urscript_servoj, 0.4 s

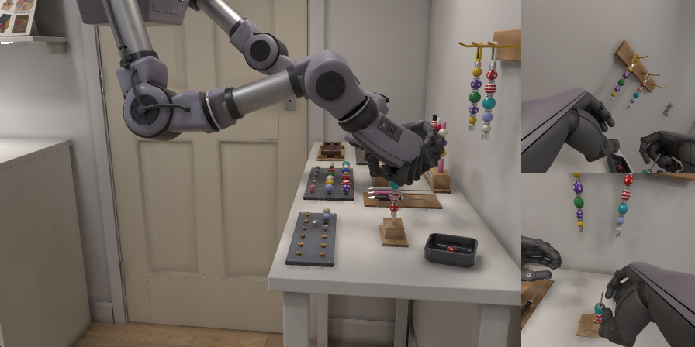R joints 14 15 95 27 -69 25, 571 -304 110, 5 44 -90, 97 -25 -7, 6, tips 15 31 108, 22 61 110, 5 44 74, -11 40 66, -27 38 59. L joints 42 -17 27 100 -43 -51, 620 -186 142, 0 -98 -19, -95 6 -29, 21, tips 15 -29 125, 22 -65 126, 5 -65 125, -12 -65 122, -32 -65 109. Torso joints 620. Base. Camera 481 -1140 338, -17 95 -25, 99 17 -2
servoj([0.2421, 0.2676, 1.6524, 0.4719, -1.2098, 0.4404]) # right
rq_move(238) # right
set_thumb([0.015, 0.031, 0.108]) # right
set_index([0.022, 0.061, 0.110]) # right
set_middle([0.005, 0.044, 0.074]) # right
set_ring([-0.011, 0.040, 0.066]) # right
set_little([-0.027, 0.038, 0.059]) # right
servoj([0.7311, -0.3046, 0.4713, 1.7512, -0.7527, -0.8889]) # left
rq_move(200) # left
set_thumb([0.015, -0.029, 0.125]) # left
set_index([0.022, -0.065, 0.126]) # left
set_middle([0.005, -0.065, 0.125]) # left
set_ring([-0.012, -0.065, 0.122]) # left
set_little([-0.032, -0.065, 0.109]) # left
set_torso([0.620])
set_base([0.000, 0.000, 0.0000])

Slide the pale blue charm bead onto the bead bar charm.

servoj([0.0602, 0.3740, 1.8210, 0.5425, -1.1699, 0.5083]) # right
rq_move(233) # right
set_thumb([0.016, 0.030, 0.108]) # right
set_index([0.022, 0.063, 0.110]) # right
set_ring([-0.012, 0.040, 0.065]) # right
set_little([-0.027, 0.037, 0.059]) # right
servoj([0.7270, -0.3046, 0.4801, 1.7444, -0.7524, -0.8817]) # left
rq_move(201) # left
set_thumb([0.015, -0.030, 0.124]) # left
set_index([0.022, -0.065, 0.125]) # left
set_ring([-0.013, -0.065, 0.122]) # left
